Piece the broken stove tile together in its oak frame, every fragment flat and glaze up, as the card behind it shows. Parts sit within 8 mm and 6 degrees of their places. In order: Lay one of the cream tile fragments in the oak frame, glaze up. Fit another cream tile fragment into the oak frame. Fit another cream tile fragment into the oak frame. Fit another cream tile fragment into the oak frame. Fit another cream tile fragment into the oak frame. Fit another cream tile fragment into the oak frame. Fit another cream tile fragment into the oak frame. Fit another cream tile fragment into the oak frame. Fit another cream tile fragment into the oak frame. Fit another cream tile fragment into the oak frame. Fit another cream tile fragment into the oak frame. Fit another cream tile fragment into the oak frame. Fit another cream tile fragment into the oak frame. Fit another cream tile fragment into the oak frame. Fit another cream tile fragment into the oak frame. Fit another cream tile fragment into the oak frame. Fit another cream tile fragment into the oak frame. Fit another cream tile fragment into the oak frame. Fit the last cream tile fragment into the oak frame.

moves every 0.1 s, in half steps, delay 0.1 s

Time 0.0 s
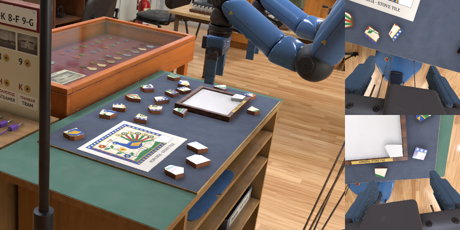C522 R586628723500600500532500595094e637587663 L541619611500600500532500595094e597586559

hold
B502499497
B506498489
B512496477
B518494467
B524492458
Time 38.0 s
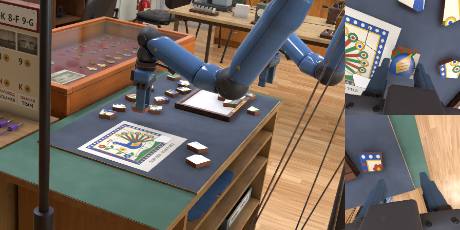C522 R608661745500600500557500582061e648623678 L492661649500600500532500595046e555619602

L610500589500576500500
L608500588500576498500
L607500590500574498500
L607500590500574498500
L609500591500574498500
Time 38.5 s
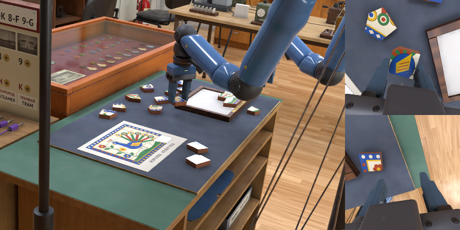C522 R608661745500600500557500582061e648623678 L522661674500600500586501551046e566620609

L610500589502574500500
L606500586502572500500
L593500578500564498500
L576502564500552498500
L549506543502534500500
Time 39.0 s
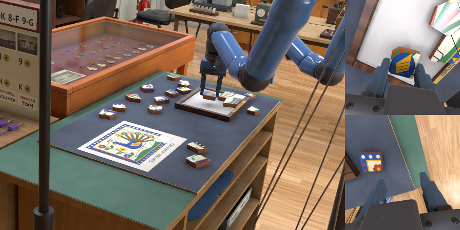C522 R608661745500600500557500582061e648623678 L550662697500600499599500486046e573616622

L524506521502518500500
L507502507
L502500500
hold
hold
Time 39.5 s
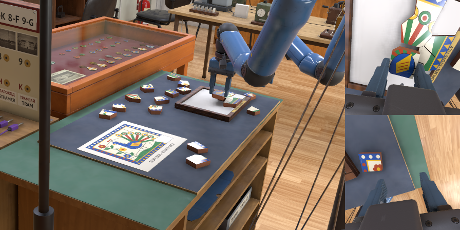C522 R608661745500600500557500582061e648623678 L558663703500600500595500469046e575614625

hold
L498504500
L498508500
L500510500
L500508500
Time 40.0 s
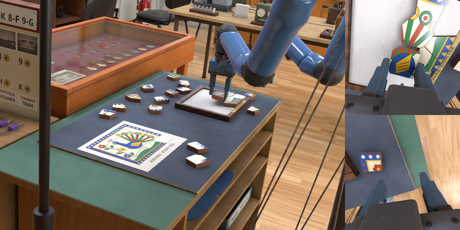C522 R608661745500600500557500582061e648623678 L557664703500600500595500469046e575614625

L502508502
L504508502
L504508502
L504508502500500498500
L502506502499500492500
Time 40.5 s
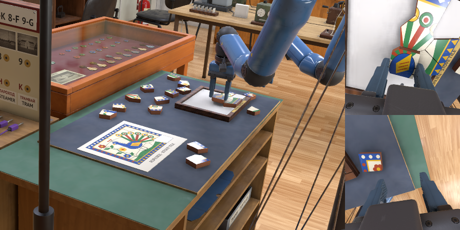C522 R608661745500600500557500582061e648623678 L558666704500600500595500469046e575614626

L500506500496500485500
L498504500496500487500
hold
hold
hold
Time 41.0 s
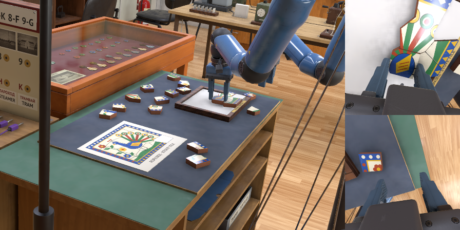C522 R608661745500600500557500582061e648623678 L558668704508600498595491469046e573612628

L500500498500500500510
L500500500500500500507
hold
L500498500
hold
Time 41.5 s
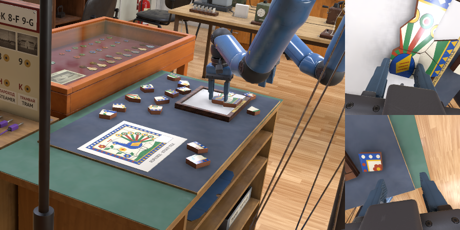C522 R608661745500600500557500582061e648623678 L558668704508600498595492469047e573612628

hold
L500498500500500502500
L498492500503500510500
L494482499504502515500
L488472496503504510500
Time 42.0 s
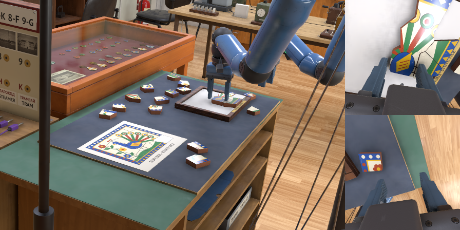C522 R608661745500600500557500582061e648623678 L558667704505600499595495469053e574613627

L477468489501512504518
L451478476500526500500
L424490462500538500500
L403498453500548500500
L394500448500556500500
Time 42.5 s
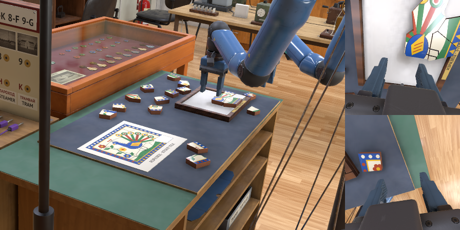C522 R609661745500600500557500582061e648623678 L547661699500600500588500452059e571614624

L388498445500558500500
L390498444500558502500
L390500446500558502500
L394504448500556500500
L405512454500550500500
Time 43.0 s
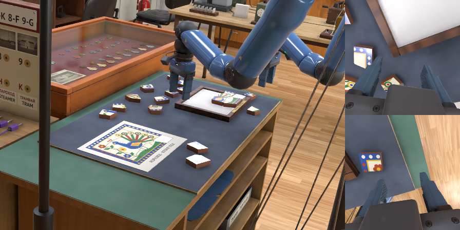C522 R608661745500600500557500582061e648623678 L517661684500600500551500414071e560615618

L424526462500540502500
L453540476500526502500
L477544489500514502500
L492534497
L498520500
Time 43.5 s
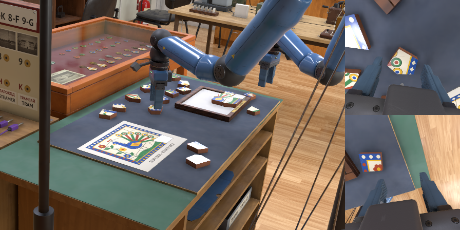C522 R608661745500600500557500582061e648623678 L500670675501600500521500402071e553613616

hold
hold
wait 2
L502500500500500500460
L502500500500500500460
L500500500500500500460
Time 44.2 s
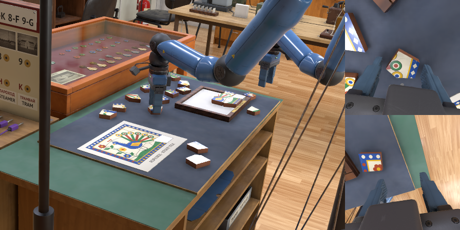C522 R608661745500600500557500582061e648623678 L499672675500600500521500402071e553613616

hold
L500498500500500500460
L500498500500500500490
L500496500500500500490
L500490500500500500490
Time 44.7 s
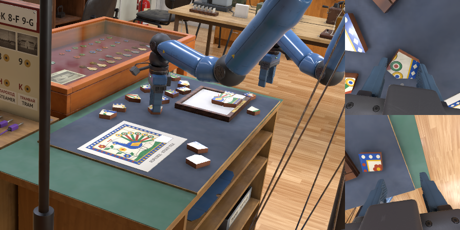C522 R608661745500600500557500582061e648623678 L499672675500600500521500402054e553613616

L502478500500498500500
L506464503500494500500
L513456510500486500500
L529460524500468500500
L544470538500450500500
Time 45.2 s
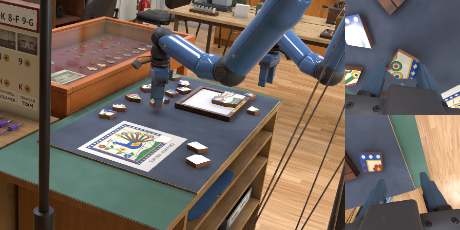C522 R608661745500600500557500582061e648623678 L501664677500600500529500404054e554613617

L554484547500436500500
L560494552500428500500
L564500552500426498500
L564500554500424498500
L564500554500424500500
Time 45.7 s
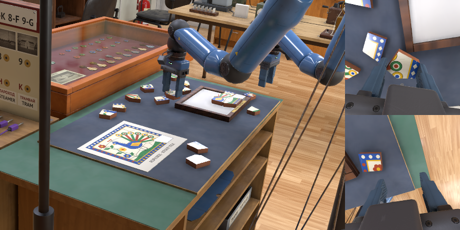C522 R608661745500600500557500582061e648623678 L515661689500600500576500435054e558612622

L564498554500424500500
L564498552500424500500
L562498552502424500500
L562500552502424500500
L564500554500426500500
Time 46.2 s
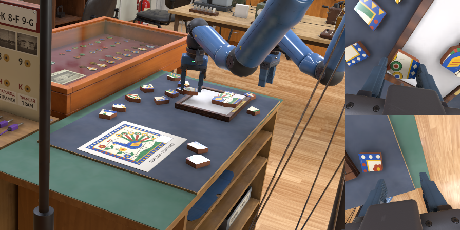C522 R608661745500600500557500582061e648623678 L533661704500600500600500501054e564608631

L564498554500426498500
L562498554502424500500
L562498552500424500500
L560498550500428500500
L555500545502434500500
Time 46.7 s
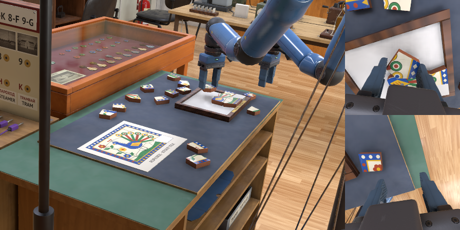C522 R608661745500600500557500582061e648623678 L550662719500600499575501566054e570601642

L544504536502446500500
L527506522500468498500
L513504512500484498500
hold
hold
